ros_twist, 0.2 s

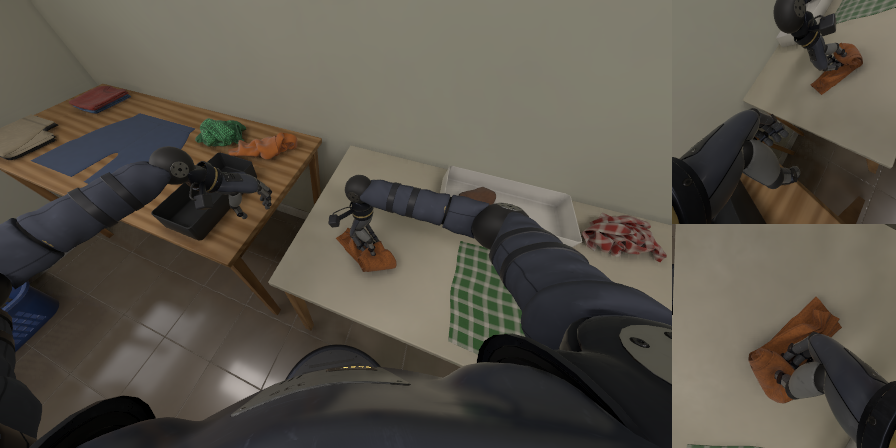R 430 -169 847, -63 -49 -60, 48 36 -80, 1, tips 19 45 121, 23 63 126, 3 60 125, -13 55 121, -27 57 110. L 543 160 976, 0 0 -100, -45 89 0, 50, tips 15 -14 125, 21 -79 125, 4 -79 125, -13 -80 122, -27 -82 109. Base. Head -8 55. Camera 122 -10 1467, 57 -8 -82, -14 -99 0

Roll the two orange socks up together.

right_twist: {linear: {x: 0.016, y: 0.011, z: -0.001}, angular: {x: 0.00, y: 0.04, z: 0.09}}
right_gripper: {position: 0.000}
right_thumb: {thumb_x: 0.000, thumb_y: 0.000, thumb_z: 0.000}
right_index: {index_x: 0.000, index_y: 0.000, index_z: 0.000}
right_middle: {middle_x: 0.000, middle_y: 0.000, middle_z: 0.000}
right_ring: {ring_x: 0.000, ring_y: 0.000, ring_z: 0.000}
right_little: {little_x: 0.000, little_y: 0.000, little_z: 0.000}
left_twist: {linear: {x: 0.000, y: 0.000, z: 0.000}, angular: {x: 0.00, y: 0.00, z: 0.00}}
left_gripper: {position: 0.050}
left_thumb: {thumb_x: 0.000, thumb_y: 0.000, thumb_z: 0.000}
left_index: {index_x: 0.000, index_y: 0.000, index_z: 0.000}
left_middle: {middle_x: 0.000, middle_y: 0.000, middle_z: 0.000}
left_ring: {ring_x: 0.000, ring_y: 0.000, ring_z: 0.000}
left_little: {little_x: 0.000, little_y: 0.000, little_z: 0.000}
cmd_vel: {linear: {x: 0.000, y: 0.000}, angular: {z: 0.00}}
head: {pan: 0.00, tilt: 0.00}
